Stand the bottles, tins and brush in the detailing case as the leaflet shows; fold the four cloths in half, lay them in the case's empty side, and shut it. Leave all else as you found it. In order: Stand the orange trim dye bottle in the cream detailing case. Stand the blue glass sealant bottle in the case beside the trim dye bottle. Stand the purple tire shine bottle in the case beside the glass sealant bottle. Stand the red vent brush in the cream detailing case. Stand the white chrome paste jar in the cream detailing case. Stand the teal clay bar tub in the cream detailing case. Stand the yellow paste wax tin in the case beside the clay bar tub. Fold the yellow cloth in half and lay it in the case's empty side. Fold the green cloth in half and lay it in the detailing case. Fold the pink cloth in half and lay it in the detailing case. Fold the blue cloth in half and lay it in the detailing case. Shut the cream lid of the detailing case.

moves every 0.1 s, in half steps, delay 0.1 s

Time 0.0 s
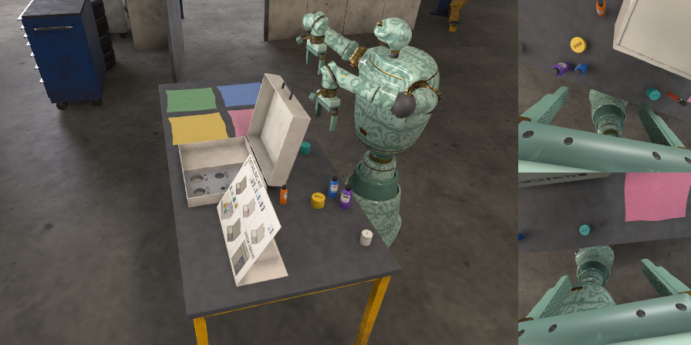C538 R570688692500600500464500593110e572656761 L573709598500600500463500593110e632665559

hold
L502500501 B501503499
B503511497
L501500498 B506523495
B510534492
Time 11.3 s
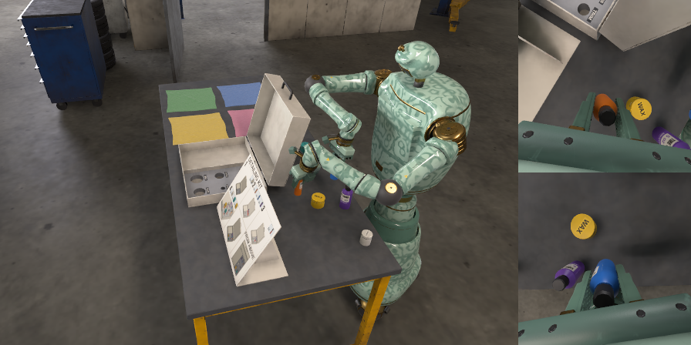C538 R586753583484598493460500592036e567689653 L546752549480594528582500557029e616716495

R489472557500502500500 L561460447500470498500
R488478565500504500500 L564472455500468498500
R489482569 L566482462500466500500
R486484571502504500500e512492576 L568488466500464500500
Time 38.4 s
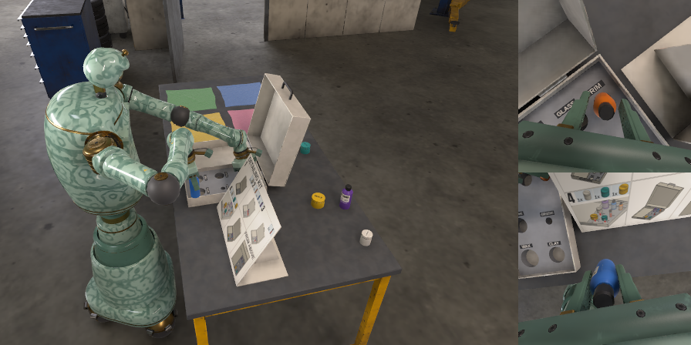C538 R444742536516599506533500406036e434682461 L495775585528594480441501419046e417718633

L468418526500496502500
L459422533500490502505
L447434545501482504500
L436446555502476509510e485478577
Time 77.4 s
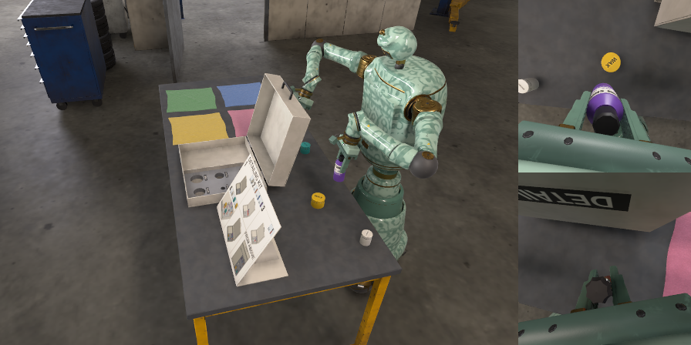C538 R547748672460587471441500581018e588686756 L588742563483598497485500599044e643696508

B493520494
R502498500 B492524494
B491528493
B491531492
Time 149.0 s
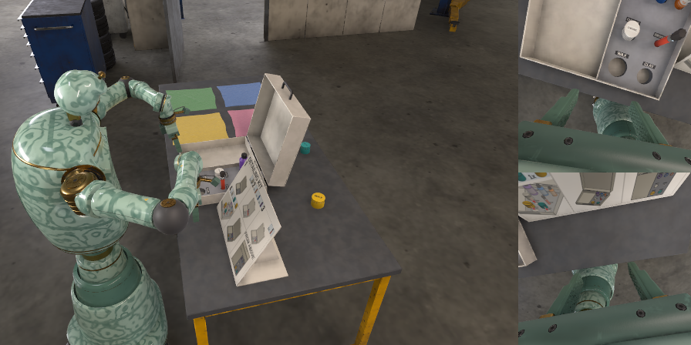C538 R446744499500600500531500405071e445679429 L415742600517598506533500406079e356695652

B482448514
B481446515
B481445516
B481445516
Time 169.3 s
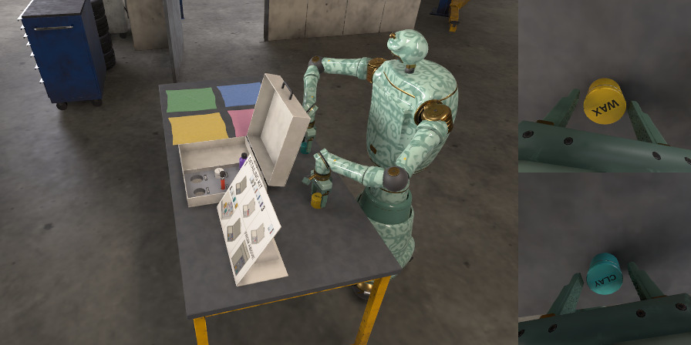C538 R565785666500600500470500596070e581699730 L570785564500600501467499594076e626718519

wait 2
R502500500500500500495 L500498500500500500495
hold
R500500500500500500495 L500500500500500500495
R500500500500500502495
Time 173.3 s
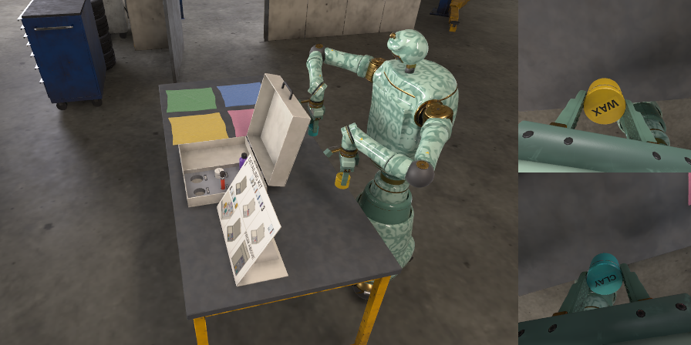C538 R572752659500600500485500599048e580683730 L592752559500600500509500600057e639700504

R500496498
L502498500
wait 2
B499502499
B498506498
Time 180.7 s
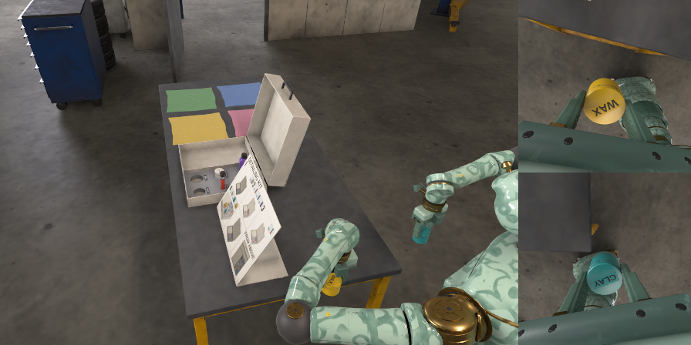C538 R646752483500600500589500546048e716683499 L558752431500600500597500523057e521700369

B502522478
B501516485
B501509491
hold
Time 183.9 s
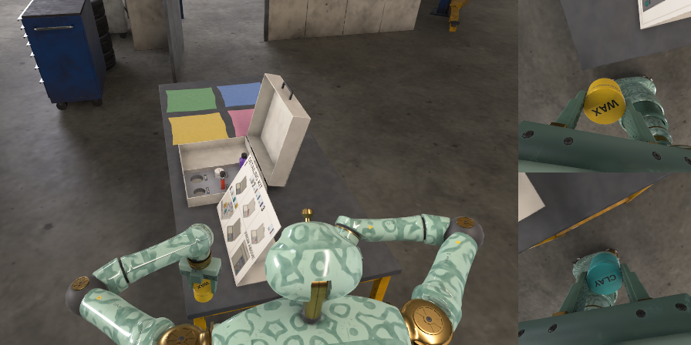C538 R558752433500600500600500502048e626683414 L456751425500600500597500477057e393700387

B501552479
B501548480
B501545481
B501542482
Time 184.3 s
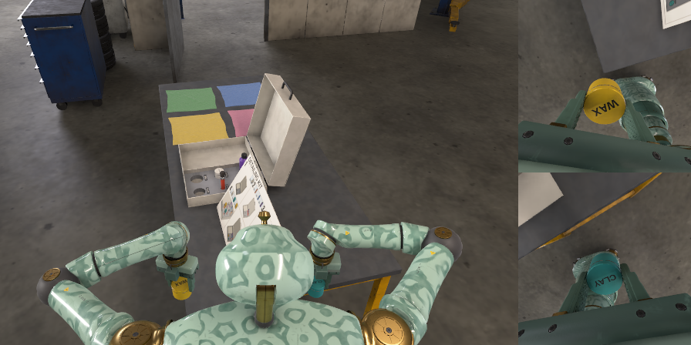C538 R543752429500600500600500495048e610683406 L441752428500600500596500471057e376700393

B501538484
B500533486
B500528489
B500524490
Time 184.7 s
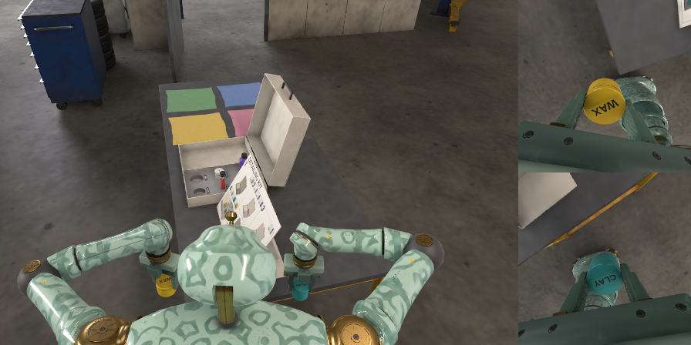C538 R532752426500600500600500491048e598683401 L430752430500600500594500467057e364700398

B500519492
B500515494
B500509496
B500504498
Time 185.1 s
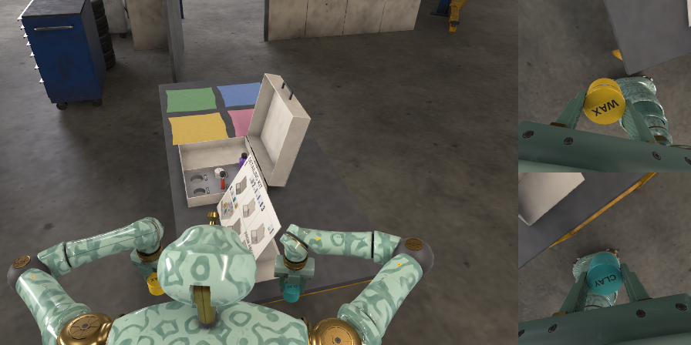C538 R526752425500600500599500489048e593683399 L424752431500600500594500465057e359700400

B500503498
B500507494
B500512488
B499518482
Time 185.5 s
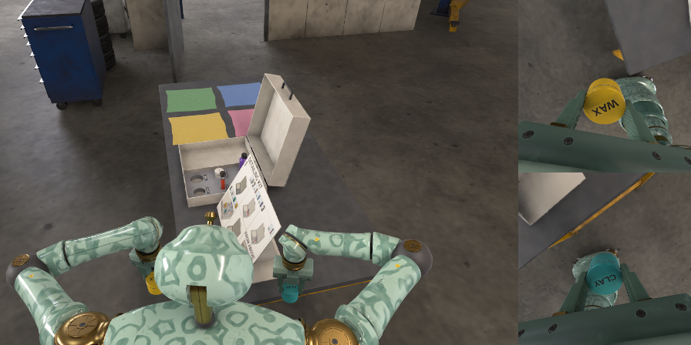C538 R526752425499600500599500488048e592683398 L424751432500600500593500464057e358700401

B499523477
B499529471
B499534467
B499539462
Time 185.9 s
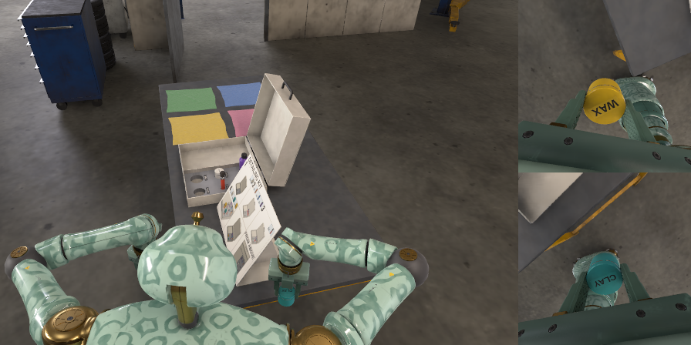C538 R523752421500600500598500481048e587683391 L421751435500600500591500458057e354700409

B499543458
B499547453
B499550450
B499553447
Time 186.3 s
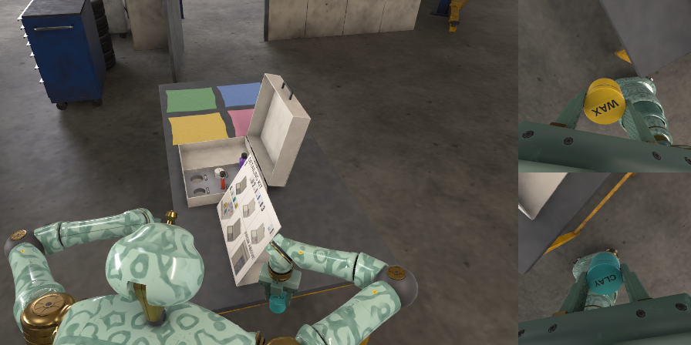C538 R515752415500600500595500468048e572683373 L416751442500600500584500446057e345700428

B499556445
B499558443
B500560441
B500562440
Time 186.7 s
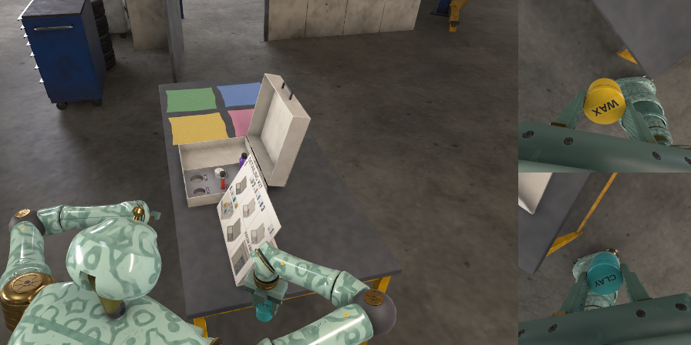C538 R504752408500600500588500453048e553683358 L411751451500600500574500433057e339700450

B499562440
B499562439
B500561439
B500560440
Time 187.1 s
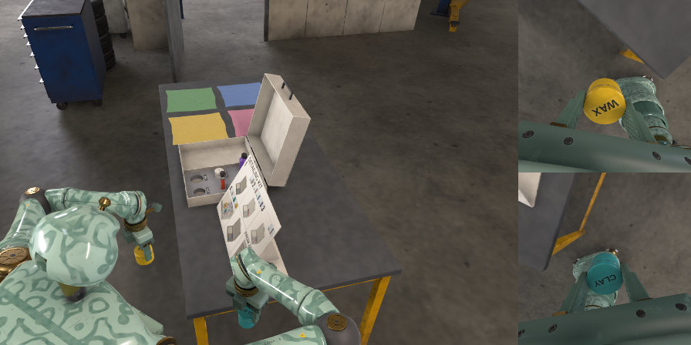C538 R491751403500600500578500438048e531683345 L407751462500600500561500421057e336700474

B499559442
B499557444
B499554447
B500551449
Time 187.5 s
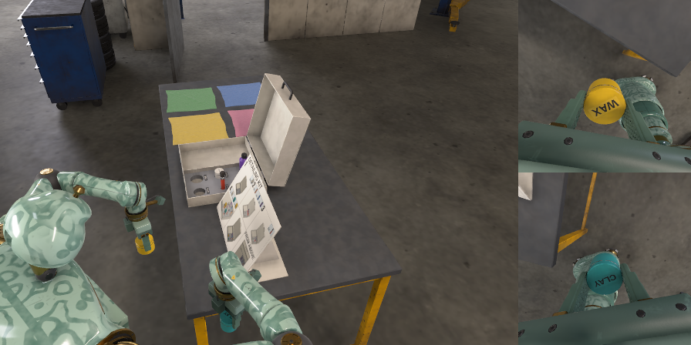C538 R479751401500600500567500425048e508683336 L406751473500600500547500411057e337700496

B499547454
B499543457
B499539461
B499534466
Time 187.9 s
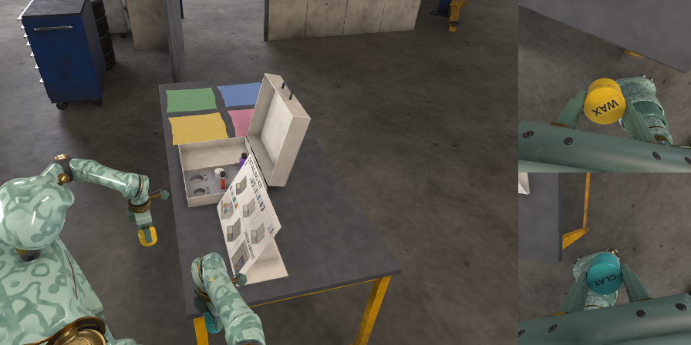C538 R470752401500600500557500418048e494683333 L407752481500600500536500407057e340700509

R501500498 B499530471
B499525476
B499519481
B499513487
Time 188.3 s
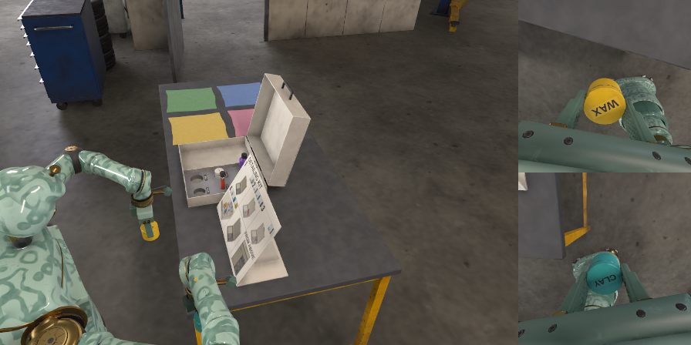C538 R463752401500600500549500413048e480683332 L407752488500600500526500404057e344700522

B500508492
hold
B501505499
B503509498
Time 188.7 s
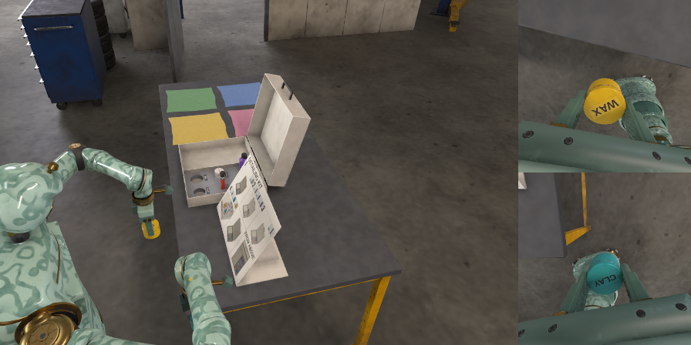C538 R461752401500600500547500412048e478683332 L408752489500600500524500403057e345700525

B505516496
B507522494
B509527493
B511532491
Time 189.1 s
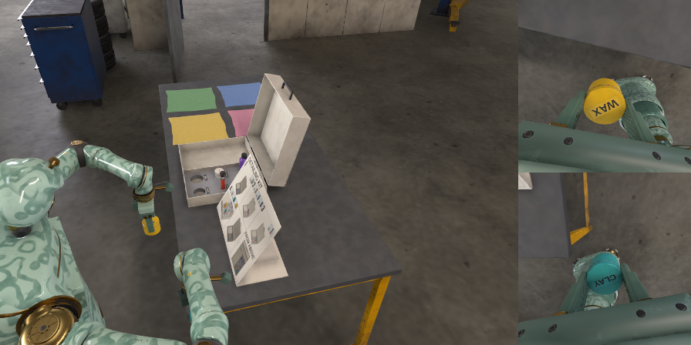C538 R460752406500600500546500411048e475683336 L407751494500600500523500403057e345700530

B512537490
B514543489
B515548488
B517552486
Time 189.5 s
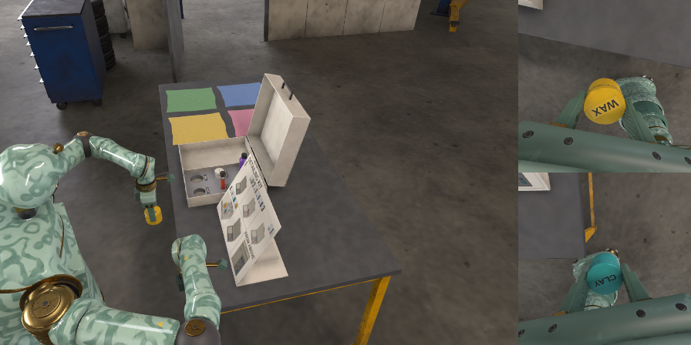C538 R456752421500600500544500410048e468683353 L406751510500600500520500402057e345700552

B519556485
B520559484
B521562484
B522565483
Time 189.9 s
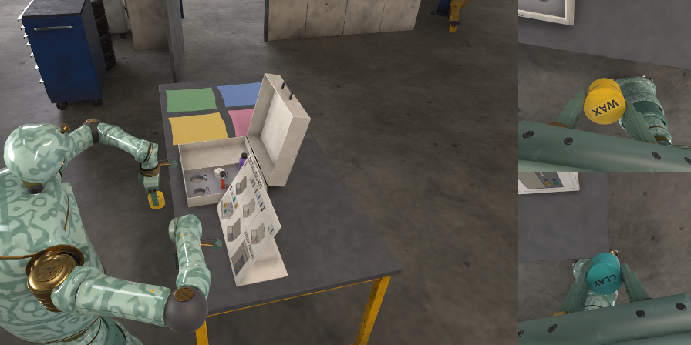C538 R451752441500600500539500408048e460683373 L405752532500600500516500401057e346700577

B523568482
B523569482
B524571482
B524571481
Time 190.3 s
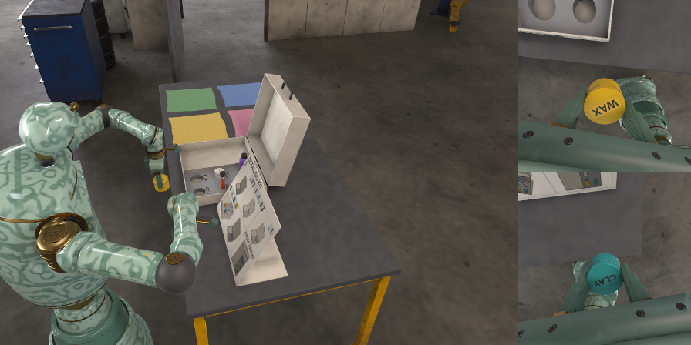C538 R446752465500600500535500406048e451683397 L405751559500600500511500401057e348700607

B524571481
B524572481
B524571481
B524570481
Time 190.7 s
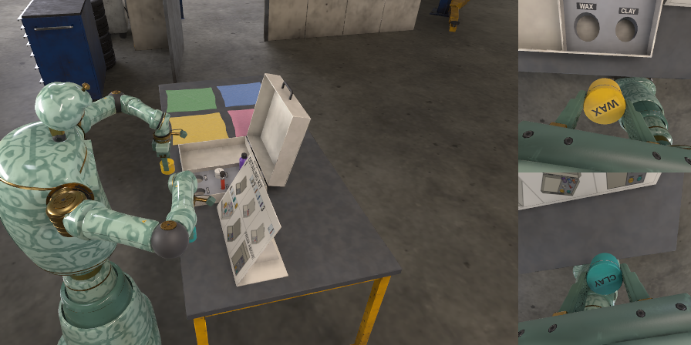C538 R442752491500600500529500404048e444683423 L407751587500600500505500400057e353700638

B523569482
B522568482
B522565483
B521562484
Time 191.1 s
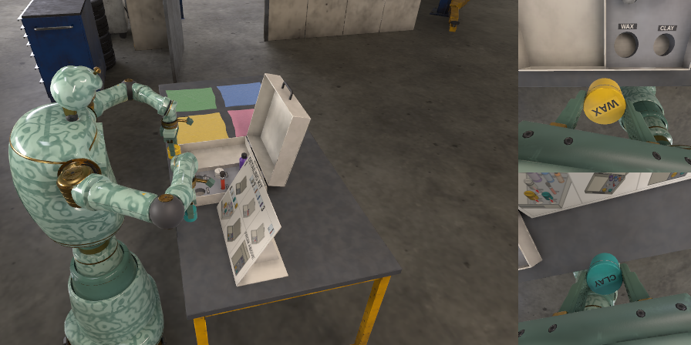C538 R440752516500600500524500403048e438683447 L410752614500600500500500400057e359700667

B519558485
B518555485
B517551487
B515546488
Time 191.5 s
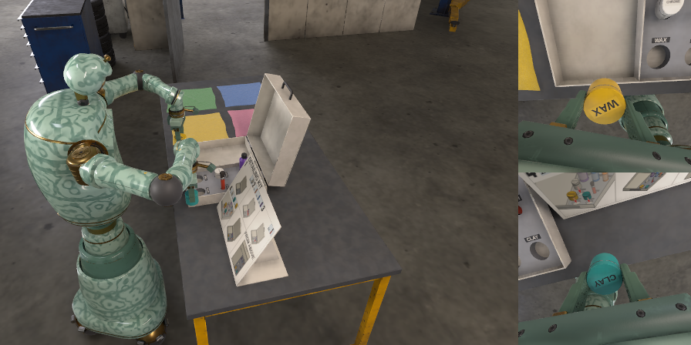C538 R439752534500600500520500402048e435683463 L413752633500600500496500400057e363700685

B514542489
B512537490
B510531492
B508526493
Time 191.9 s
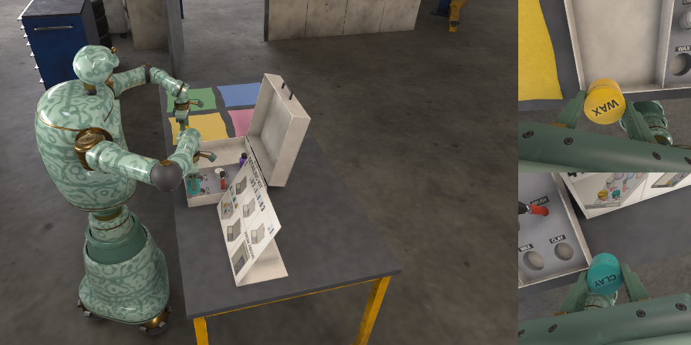C538 R439752550500600500517500401048e433683479 L416752650500600500492500400057e368700703

B507520495
B505515496
B503509498
hold
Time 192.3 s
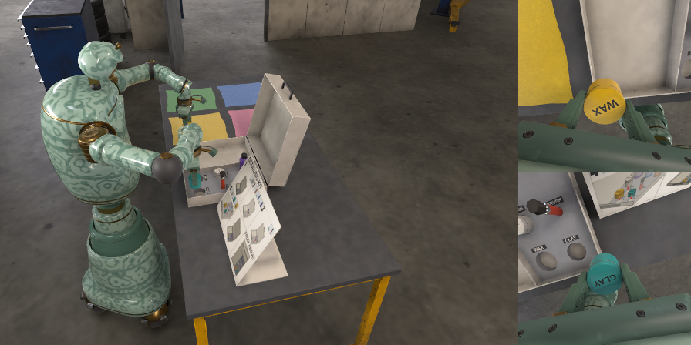C538 R439752558500600500515500401048e432683487 L418752658500600500491500400057e371700712

hold
hold
hold
hold
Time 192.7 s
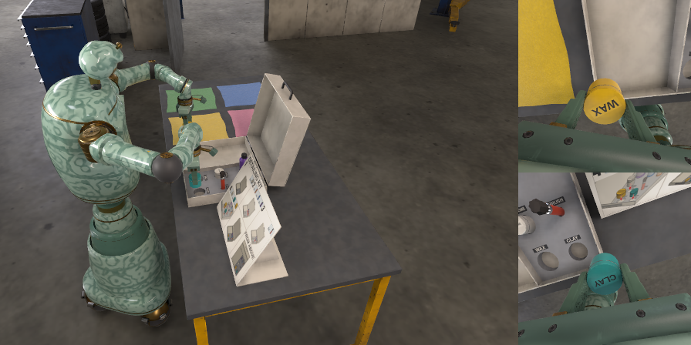C538 R439752558500600500515500401048e432683487 L418751658500600500491500400057e371700713

R498504510500502500500
R496510522500504500500
R496520540500506498500
R496530554500508498500
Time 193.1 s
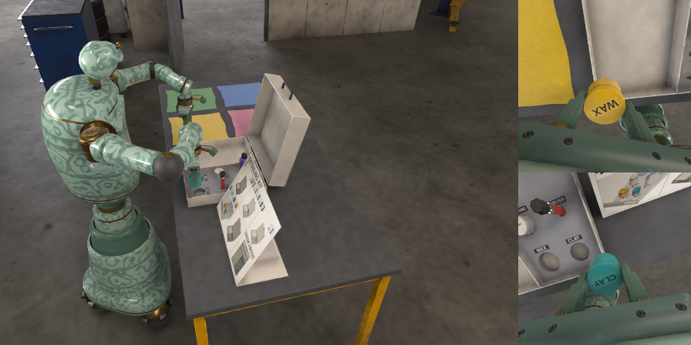C538 R439753561500600500513500401048e434685492 L418751658500600500491500400057e371700713

R495544558500508500500
R497552550500508500500
R498560540
R500562531500502498500
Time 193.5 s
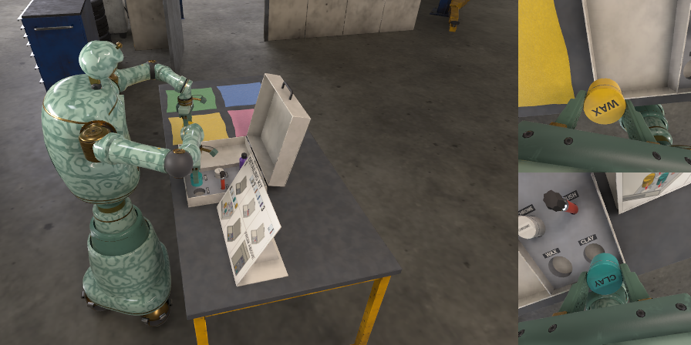C538 R438763573500600500508500400048e439692504 L418751659500600500491500400057e371700713

R500550520
R500532510
R499514504
hold
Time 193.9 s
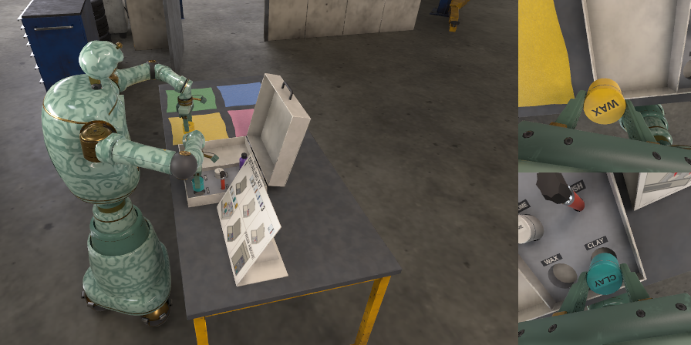C538 R439773577500600499507499400048e440696508 L418751659500600500491500400057e371700713

R500498500
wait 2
R498500500
R500504500
R500506500
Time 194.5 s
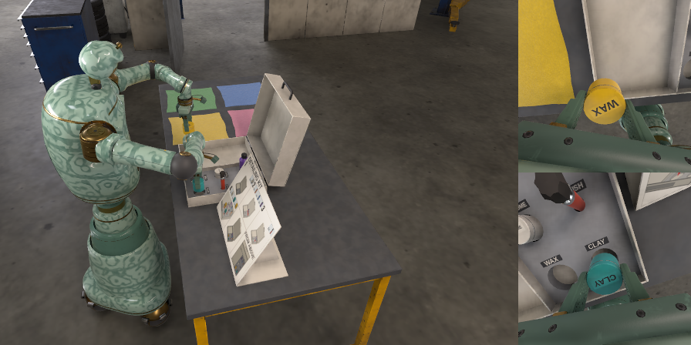C538 R439773577501600500507500400048e440697508 L418751659500600500491500400057e371700713

R500508498
R498510498
R498510500
R500510500
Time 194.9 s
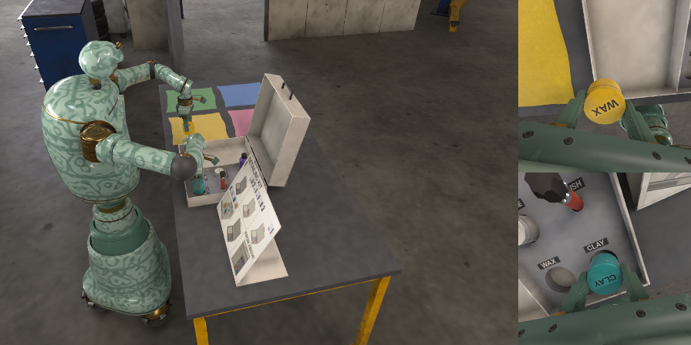C538 R439775577500600500507500400048e440698508 L418751659500600500491500400057e371700713

R500510500
R500510500
R498510500
R498510500
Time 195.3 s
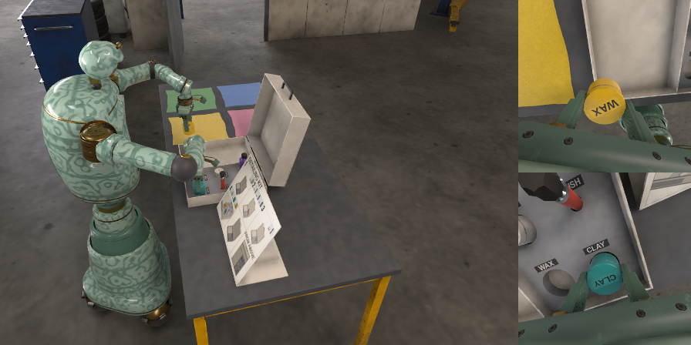C538 R439778577501600500507500400048e440699508 L418751659500600500491500400057e371700713

R498510500
R500510500
R500510500
R498510500
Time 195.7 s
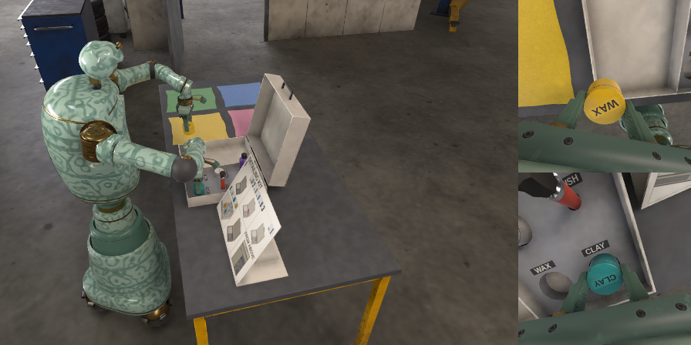C538 R439781577500600500507500400048e440701509 L418751659500600500491500400057e371700713

R498510500
R500510500
R500510500
R498508500
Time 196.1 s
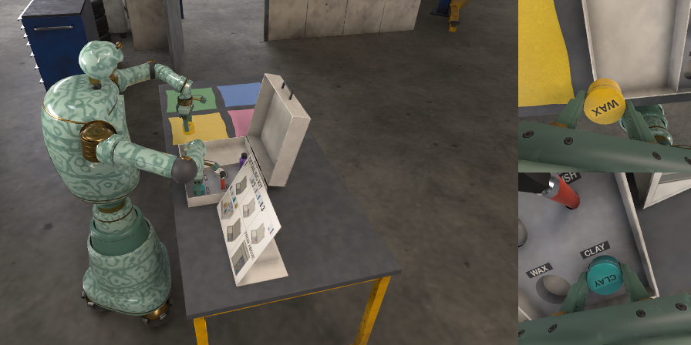C538 R439783577500600500507500400049e439702509 L418751659500600500491500400057e371700713

R498498500
hold
hold
hold
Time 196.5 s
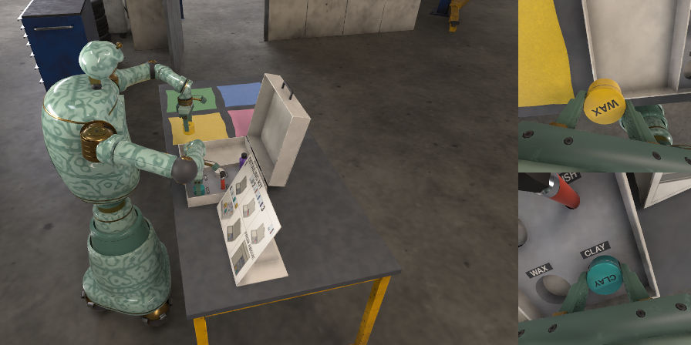C538 R439783577500600500507500400048e439702509 L418752659500600500491500400057e371700713

hold
hold
R500500498500500500514
hold
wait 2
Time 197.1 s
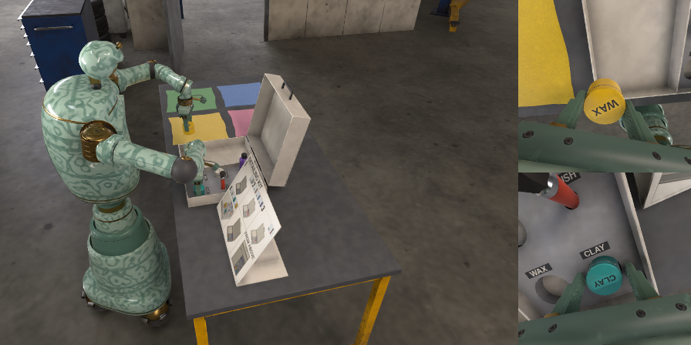C538 R439783577500600500507500400062e439702509 L418751659500600500491500400057e371700713

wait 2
R498486500
R498470500
R498448500
R496430497 L498498498
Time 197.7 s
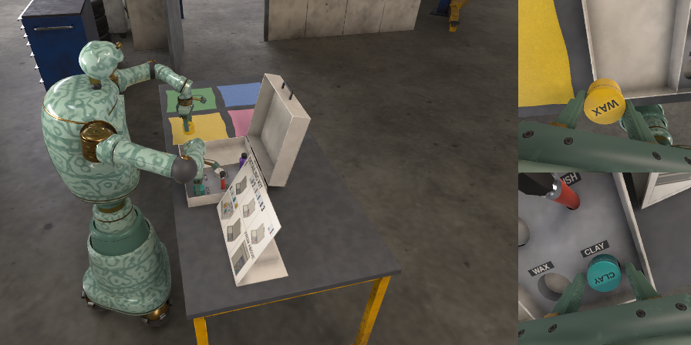C538 R439780577501600500507500400062e440700508 L418751659500600500491500400057e371700713

R497424483500498500500 L503500486500504500500
R498428469500498500503 L506502469500508500500
R501440449500496500500 L513506441500512500500
R504452434500494502500 L517510420500516500500
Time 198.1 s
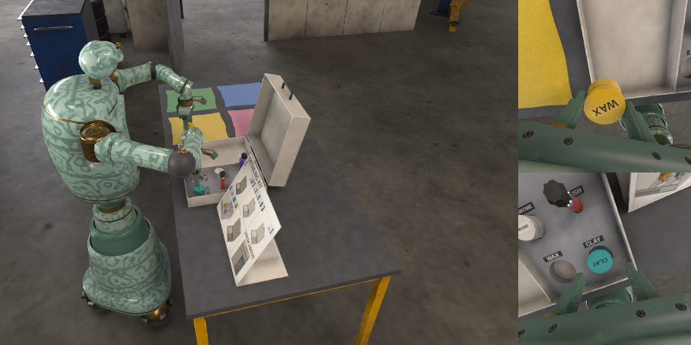C538 R438765574501600500508500400065e439691503 L419752656500600500488500401057e374701712

R506456424500494502500 L522512406500520500500
R505458420500494502504 L523512401500522500500
R505460421500494500500 L523512401500524498500e569520427
R505464430500494500500 L521512400500524498500e564522422
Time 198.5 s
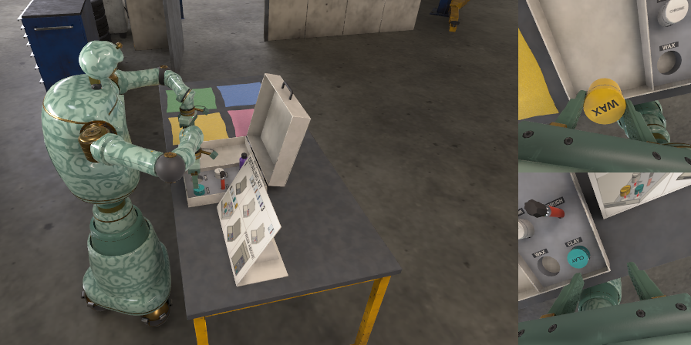C538 R440755558500600500512500401069e432684488 L423755637500600500475500403057e389703700

R502472447 L521514402498522500500e556520419
R500482465498498502500 L523516402498522500500e550520418
R501490484 L521524408498520500500e540528418
L520538416500518500500
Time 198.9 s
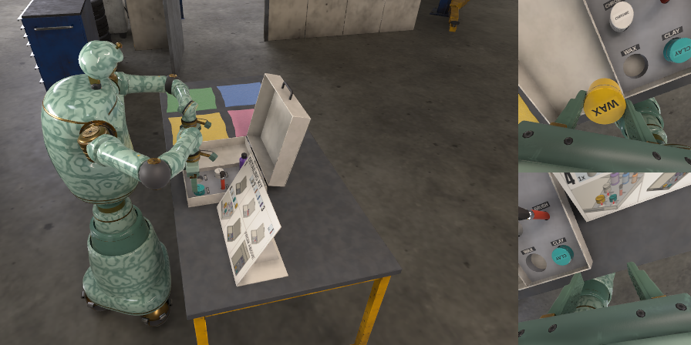C538 R440749547500600501516501401069e424681477 L428758617500600500459500409057e401707683

L515554430500514500500
L512562445498510500500
L508554467
L505538483
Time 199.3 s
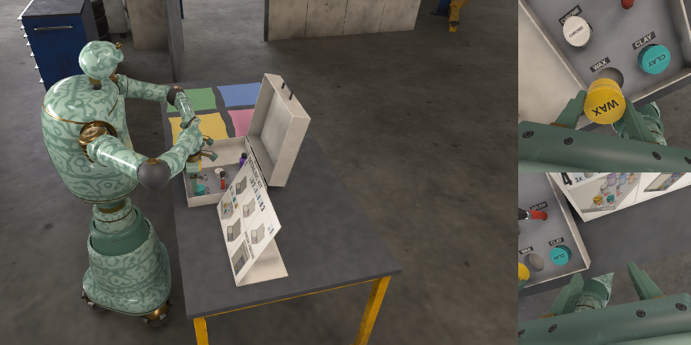C538 R441749546500600500516500401069e424681477 L432768601499600501450500414057e405715668

L501518494
hold
hold
hold
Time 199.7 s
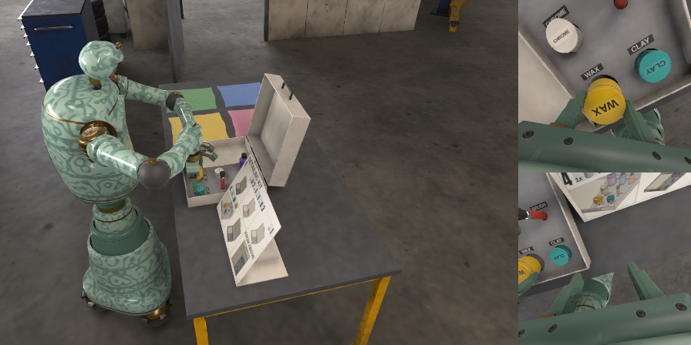C538 R441749546500600500516500401069e424681477 L432774599499600500449500414057e404719665

L498500500
L498502500
L500506500
L500508502
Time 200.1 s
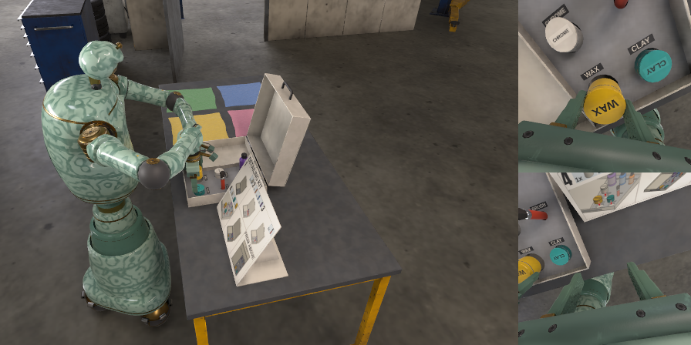C538 R441749546500600500516500401069e424681477 L432774599499600500449499414057e404719665

L500510502
L500510502
L500510500
L498512500
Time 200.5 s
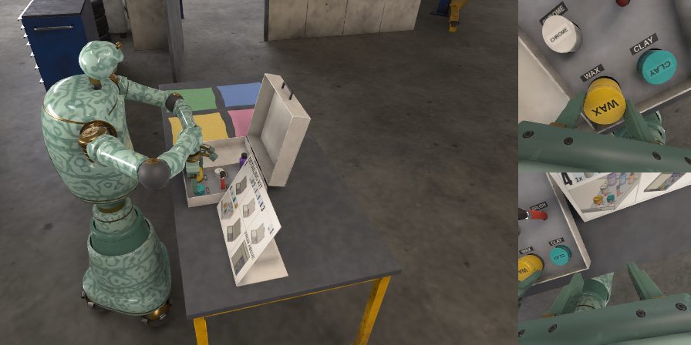C538 R441749546500600500516500401069e424681477 L432777599499600500449499414057e404721665

L498512500
L500510502
L500510500
L498510500
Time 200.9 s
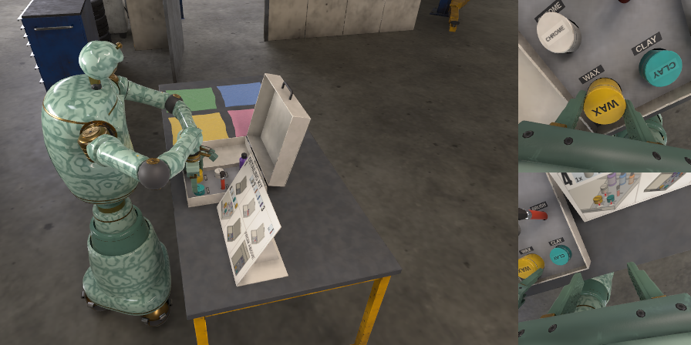C538 R441749546500600500516500401069e424681477 L432779599499600500449500414057e403722665

L498510500
L500510500
L500510500
L498510500e493514497
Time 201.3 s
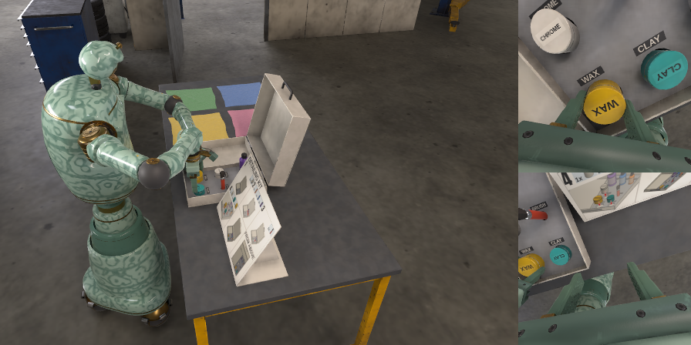C538 R441749546500600500516500401069e424681477 L432782599499600500449499414057e402724665

L498510500
L500510500
L500508500
L500498500
